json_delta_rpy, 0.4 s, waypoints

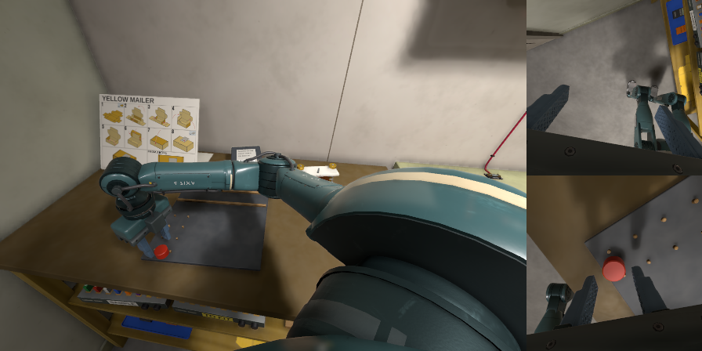R 491 -120 56, 0 0 -100, 32 -95 0, 45. L 402 421 359, 0 0 -100, 0 -100 0, 110. Base. Head -48 37. Camera 87 -65 501, 53 -59 -60, -74 -67 0

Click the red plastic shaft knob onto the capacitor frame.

{"right": {"position": {"x": 0.9, "y": 0.5, "z": -31.5}, "rotation": {"roll": 0.5, "pitch": 0.3, "yaw": 0.0}}, "left": {"position": {"x": 0.0, "y": 0.0, "z": -0.1}}}
